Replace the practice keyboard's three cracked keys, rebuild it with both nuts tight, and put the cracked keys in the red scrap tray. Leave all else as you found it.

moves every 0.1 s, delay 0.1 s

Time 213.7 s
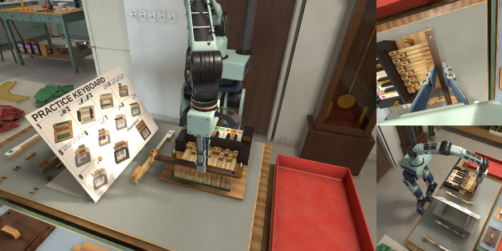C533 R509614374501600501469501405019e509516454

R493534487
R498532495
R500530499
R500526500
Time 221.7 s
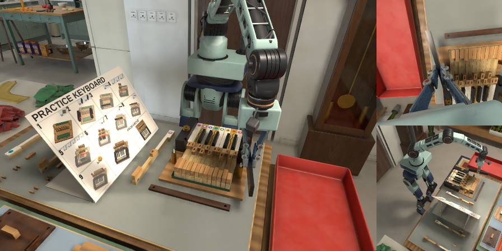C533 R547614379500600501402500521009e538503457

R503531495499507499500
R499531500499502500500
R499528500
R500517500
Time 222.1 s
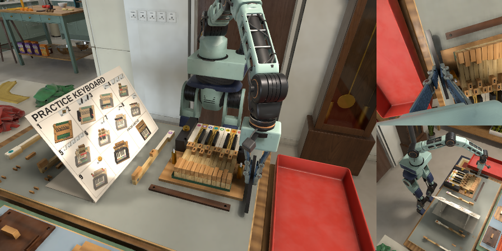C533 R548629376500600500405500532009e540515452

R500505500
hold
hold
hold
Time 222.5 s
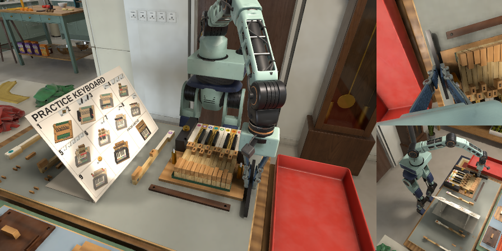C533 R548630376500600500405500532009e540515452

R500502500
R500504500
R500506500
R500505500
R500505500
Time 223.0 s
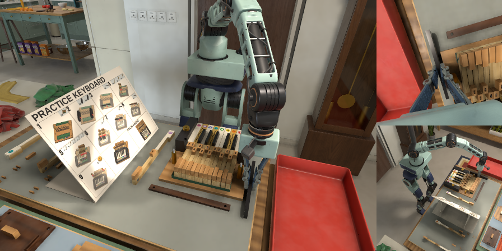C533 R548632376500600500405500532009e541516451

R500500500
hold
hold
hold
